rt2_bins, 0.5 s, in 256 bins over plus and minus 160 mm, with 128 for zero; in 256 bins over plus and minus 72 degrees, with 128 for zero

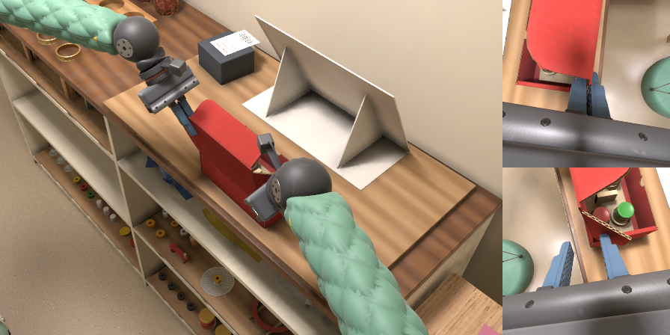R 666 35 163, 8 63 -77, 96 15 22, 35. L 628 254 172, 27 -54 -80, -96 -14 -23, 3. Base. Camera 306 -531 939, 35 60 -72, 87 -50 1

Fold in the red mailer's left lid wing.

0 121 157 125 128 128 128 173 128 128 128 128 128 128 254 128 128 128
